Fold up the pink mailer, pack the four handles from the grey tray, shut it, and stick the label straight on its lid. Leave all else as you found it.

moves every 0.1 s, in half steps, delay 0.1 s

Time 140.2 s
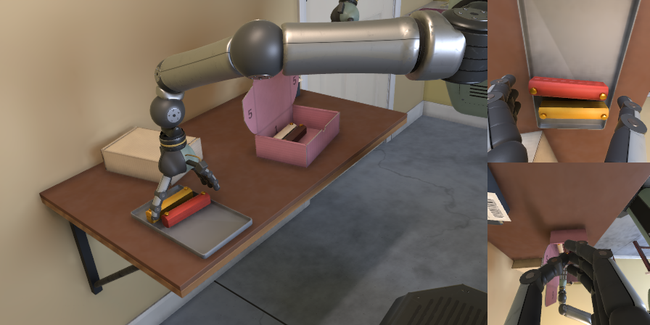C530 R569621635470582451585500448000t500492645i523502646m500506648r477502646e655548628 L452662493501600500429500430126t500587638i523415640m500415640r477415640e505560449

L503508499
hold
hold
hold
L504502497
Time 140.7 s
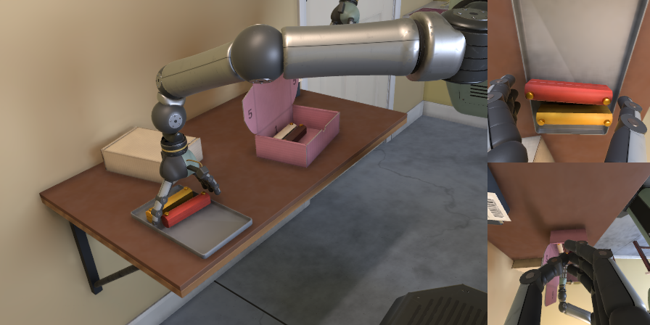C530 R569621635470582451585500448000t500492645i523502646m500506648r477502646e655548628 L452664493500600500429500430126t500587638i523415640m500415640r477415640e504562449

L505506496
L505504496
L504500497
hold
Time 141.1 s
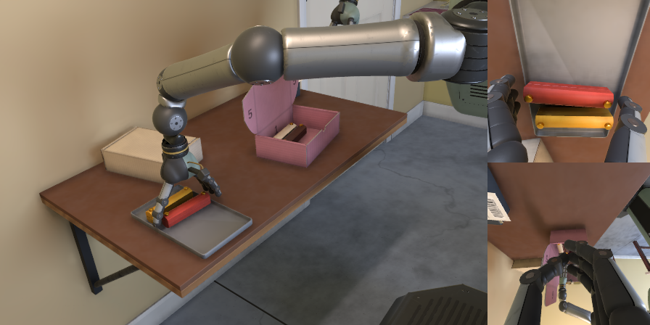C530 R569621635470582451585500448000t500492645i523502646m500506648r477502646e655548628 L452665492500600500429500430126t500587638i523415640m500415640r477415640e504563449

hold
Lt500497503i500506505m500510506r500506505
Lt500494505m500516507
Lm500514506
Lt500495503
Lm500507501
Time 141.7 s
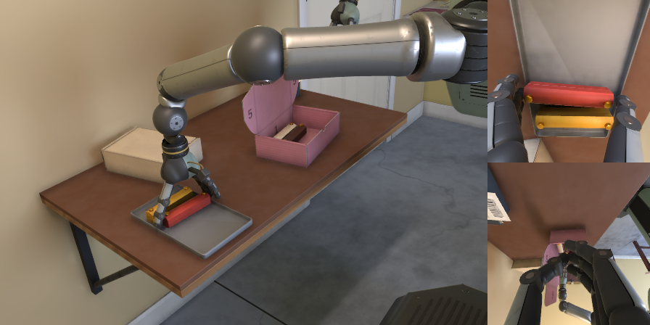C530 R569621635470582451585500448000t500492645i523502646m500506648r477502646e655548628 L452665492500600500429500430126t500584641i523419644m500427646r477419644e504563448

hold
Lt500498500m500506500
Lm500507501
Lm500509502
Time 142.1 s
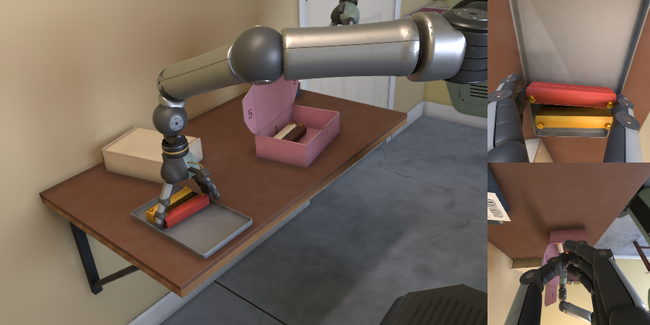C530 R569621635470582451585500448000t500492645i523502646m500506648r477502646e655548628 L452665492500600500429500430126t500582642i523420644m500432646r477421645e504563448

Lm500511502
Lm500512503
hold
L503494499
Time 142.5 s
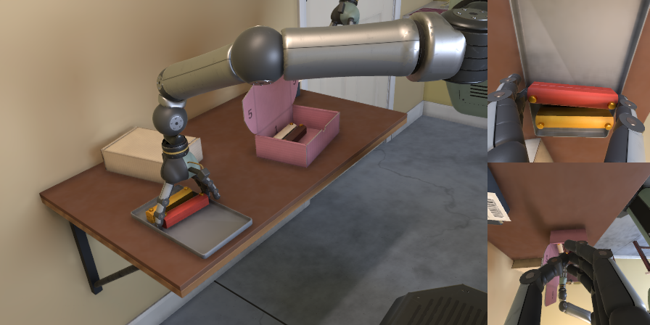C530 R569621635470582451585500448000t500492645i523502646m500506648r477502646e655548628 L452665492500600500429500430126t500582641i523420644m500434646r477421645e504563448

L503468499
L504438500
L517424507
L530424517499498502500
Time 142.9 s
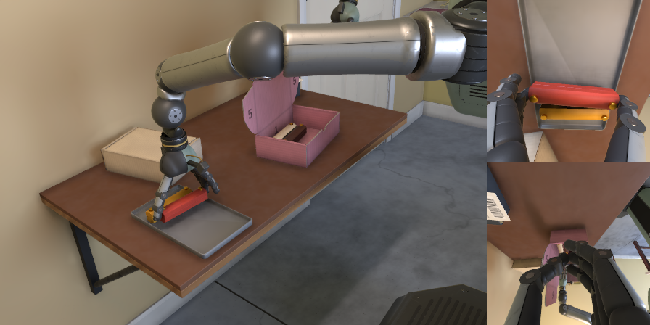C530 R569621635470582451585500448000t500492645i523502646m500506648r477502646e655548628 L452659493500600500429500430126t500584640i523420644m500436647r477421645e505559447

L548432529499496502500
L563446540500494500500e505472496
L573468545501494498500e503480502
L581484552500494500500e501486514
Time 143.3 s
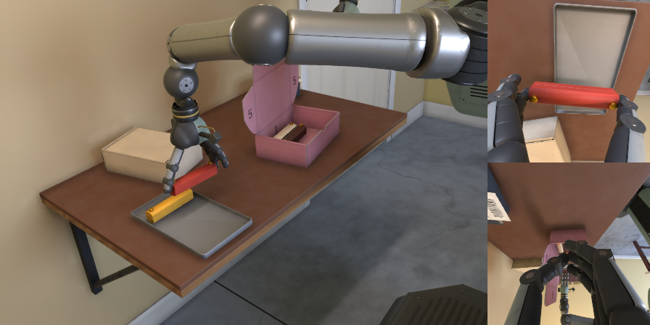C530 R569621635470582451585500448000t500492645i523502646m500506648r477502646e655548628 L462645499499600500431500428126t500584640i523420644m500436647r477421645e506552443

L586492555500494500500e502480524
L586494555500496500500e502482529
L586496551498496499500e500492532
L585496552501494498500e500496537
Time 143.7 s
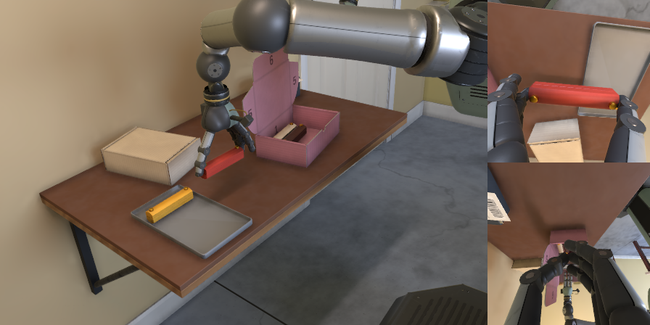C530 R569621635470582451585500448000t500492645i523502646m500506648r477502646e655548628 L479643511499600500434499425126t500584640i523420644m500436647r477421645e506548446

L584496554501494498500e501498544
L583496556500494500500e506482551
L579496560500494500500e509480562
L574496564501494498500e509492569
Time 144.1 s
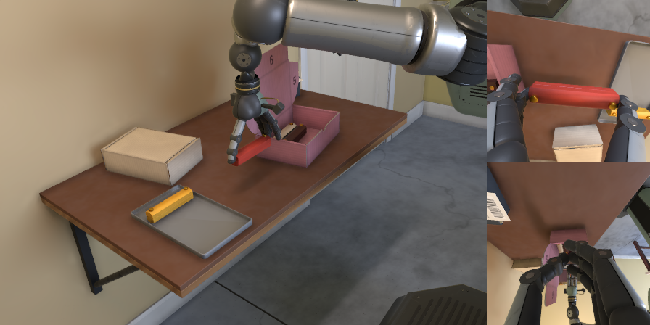C530 R569621635470582451585500448000t500492645i523502646m500506648r477502646e655548628 L497642523499600500437499422126t500584640i523420644m500436647r477421645e507546454

L568498570501494498500e511502575
L562500574500496500500e515504579
L559500579500496500500e520508587
L554498583503494499500e526504588
